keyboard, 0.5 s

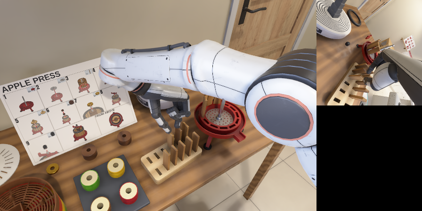R 47 564 494, 22 92 -31, 81 0 58, 4, tips 22 48 176, 22 85 178, 8 62 105, -14 57 93, -31 56 84. Base. Camera 711, 0 69 72, 100 0 0

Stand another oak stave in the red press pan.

> a6 f13 s4 i1
